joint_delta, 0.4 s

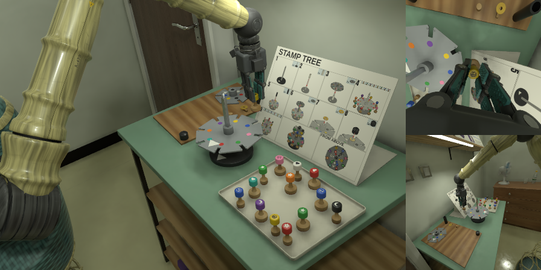R joints 141 -11 -6 87 14 -55 -77, 834 -171 160, 0 -1 -100, 94 -33 0, 20. Torso joints 498. Base. Camera -14 -983 779, 51 67 -54, 73 -67 -15

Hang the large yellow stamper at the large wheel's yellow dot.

R491490548533483554547480 B500500500
